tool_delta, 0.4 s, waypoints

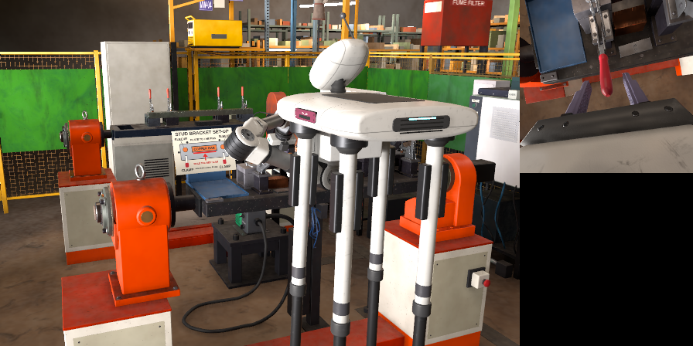R 67 437 2041, -21 85 48, 92 1 38, 57. Base. Camera 1602, 0 24 97, 100 0 0

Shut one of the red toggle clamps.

R500501515501500500500 B500500500
